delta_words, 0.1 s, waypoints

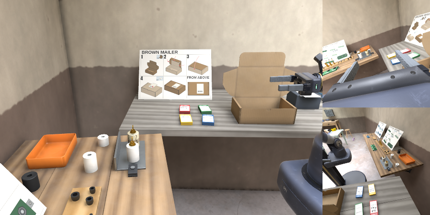R 419 235 856, -98 7 17, 17 0 99, 110. Base. Camera 1253, -1 35 94, 100 1 0

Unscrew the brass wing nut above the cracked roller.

hold
